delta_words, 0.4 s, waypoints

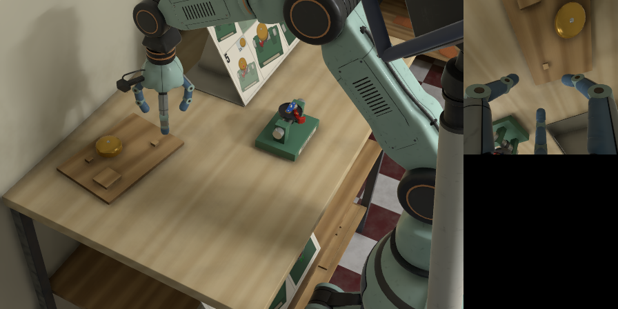R -115 930 1080, 1 100 0, -9 0 100, 78, tips 0 -49 147, 40 23 147, -40 23 147. Base. Camera 1031, 2 70 72, 100 -3 0

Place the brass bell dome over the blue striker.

R left 97 down 29 near 15 ccw 25 tipleft 1 close 8t500503500i499499500m501499500
